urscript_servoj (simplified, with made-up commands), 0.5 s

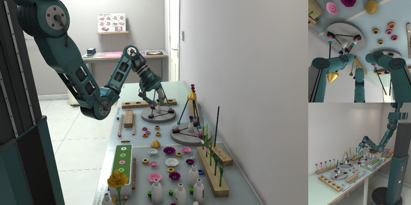R joints -66 18 115 -46 -114 -87, 331 366 237, 24 38 -89, -73 68 10, 26, tips 0 -21 152, 19 11 152, -18 10 152. Torso joints 775. Base. Camera 498 -627 620, -17 92 -36, 98 17 -3
servoj([-1.1523, 0.3193, 2.0059, -0.7975, -1.9933, -1.5187])
rq_move(210)
set_thumb([0.000, -0.021, 0.152])
set_index([0.019, 0.011, 0.152])
set_middle([-0.018, 0.010, 0.152])
set_torso([0.775])
set_base([0.000, 0.000, 0.0000])

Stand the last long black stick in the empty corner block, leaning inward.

servoj([-1.0085, 0.4407, 1.9087, -0.7113, -1.9069, -1.8003])
rq_move(232)
set_thumb([0.000, -0.014, 0.150])
set_index([0.009, 0.005, 0.148])
set_middle([-0.010, 0.006, 0.149])
